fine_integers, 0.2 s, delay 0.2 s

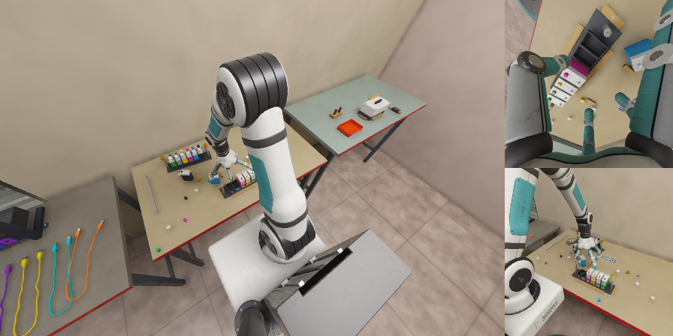R 480 -21 140, -6 -12 -99, 94 -33 -2, 94, tips 0 -55 146, 113 -37 129, 32 44 147, -32 45 147, -112 -36 129. Base. Camera 3 148 861, 49 -31 -82, -53 -85 0
47977,-2098,14015,25067,17845,-1784,9354,0,-5480,14638,11274,-3697,12919,3204,4407,14674,-3212,4466,14668,-11225,-3642,12913,0,0,0

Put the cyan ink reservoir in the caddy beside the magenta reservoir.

51355,1162,13947,30546,8244,-1971,9366,0,-5496,14639,11186,-3645,12964,3217,4443,14678,-3251,4520,14664,-11205,-3675,12901,-17,4,0
